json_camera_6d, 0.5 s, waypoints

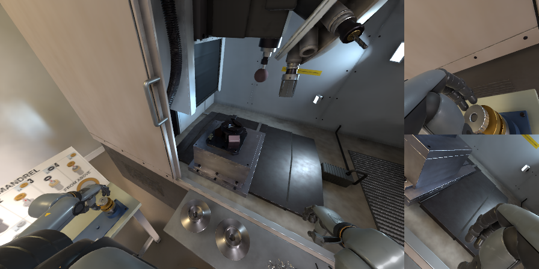R 383 324 478, 1 76 65, 34 -61 71, 30, tips 17 23 124, 26 70 125, 6 70 124, -15 71 121. L -479 316 645, 1 77 64, 0 64 -77, 47, tips 17 -15 123, 26 -79 125, 6 -78 125, -13 -41 66. Base. Head 20 40. Camera 795, 0 -77 -64
{"right": {"position": [0.383, 0.324, 0.478], "rotation": [-0.939, -0.217, 0.268, 0.344, -0.610, 0.714], "gripper": 0.030, "thumb": [0.017, 0.023, 0.124], "index": [0.026, 0.070, 0.125], "middle": [0.006, 0.070, 0.124], "ring": [-0.015, 0.071, 0.121]}, "left": {"position": [-0.479, 0.316, 0.645], "rotation": [1.000, -0.003, -0.005, -0.002, 0.637, -0.771], "gripper": 0.047, "thumb": [0.017, -0.015, 0.123], "index": [0.026, -0.079, 0.125], "middle": [0.006, -0.078, 0.125], "ring": [-0.013, -0.041, 0.066]}, "base": [0.000, 0.000, 0.000], "head": [0.351, 0.699]}

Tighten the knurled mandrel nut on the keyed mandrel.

{"right": {"position": [0.383, 0.324, 0.479], "rotation": [-0.939, -0.218, 0.267, 0.344, -0.609, 0.714], "gripper": 0.030, "thumb": [0.017, 0.024, 0.124], "index": [0.026, 0.071, 0.125], "middle": [0.006, 0.070, 0.125], "ring": [-0.015, 0.071, 0.121]}, "left": {"position": [-0.477, 0.318, 0.646], "rotation": [0.578, -0.520, 0.628, 0.816, 0.367, -0.447], "gripper": 0.046, "thumb": [0.017, -0.016, 0.123], "index": [0.026, -0.077, 0.125], "middle": [0.006, -0.077, 0.125], "ring": [-0.013, -0.041, 0.067]}, "base": [0.000, 0.000, 0.000], "head": [0.349, 0.698]}
